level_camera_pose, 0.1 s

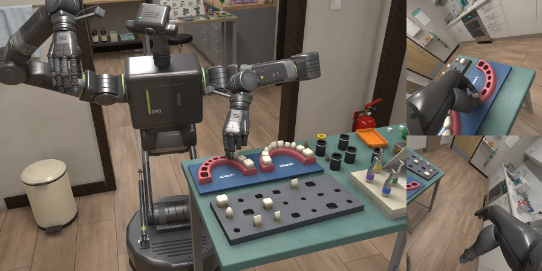R -374 330 972, 0 100 0, 15 0 -99, 96, tips 15 -12 123, 21 106 124, 4 106 125, -13 107 122, -28 104 102. L 61 568 942, -3 100 -6, 26 7 96, 1, tips 15 -36 124, 16 -59 125, 6 -45 63, -10 -42 56, -22 -42 51. Base. Camera 617, -2 47 88, 100 4 0
R407583493500600500515500401096t500500500i500500500m500500500r500500500l500500500 L515642485497600494526507596001t500500500i500500500m500500500r500500500l500500500 B500500500

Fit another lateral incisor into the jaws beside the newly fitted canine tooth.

L515642486497600494525507597000t500497499i500503499r500500499
